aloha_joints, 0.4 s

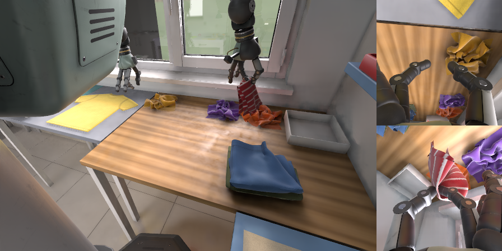R joints 111 59 -127 110 -79 -9 98, 478 -428 239, 5 -27 -96, 76 63 -14, 0, tips 0 -13 145, 23 78 145, 0 5 147, -23 84 143. L joints 93 6 -127 54 -56 27 -53, 658 94 161, -3 -10 -99, 96 -29 0, 28, tips 0 24 145, 23 -102 129, 0 -22 146, -23 -103 129. Torso joints 829. Base. Camera -160 -244 482, 81 8 -58, 6 -100 -5
[1.618, 0.109, -2.213, 0.937, -0.985, 0.479, -0.918, 0.23, 0.000, 0.024, 0.145, 0.023, -0.102, 0.129, 0.000, -0.022, 0.146, -0.023, -0.103, 0.129, 1.942, 1.029, -2.213, 1.924, -1.377, -0.156, 1.712, 0.00, 0.000, -0.013, 0.145, 0.023, 0.078, 0.145, 0.000, 0.005, 0.147, -0.023, 0.084, 0.143, 0.829, 0.000, 0.000, 0.000]

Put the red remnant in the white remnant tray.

[1.619, 0.109, -2.213, 0.937, -0.985, 0.479, -0.918, 0.22, 0.000, 0.024, 0.145, 0.023, -0.102, 0.129, 0.000, -0.022, 0.146, -0.023, -0.103, 0.129, 1.929, 1.122, -2.221, 1.849, -1.376, -0.255, 1.811, 0.00, 0.000, 0.017, 0.126, 0.023, 0.077, 0.146, 0.000, -0.038, 0.113, -0.023, 0.089, 0.139, 0.829, 0.000, 0.000, 0.001]
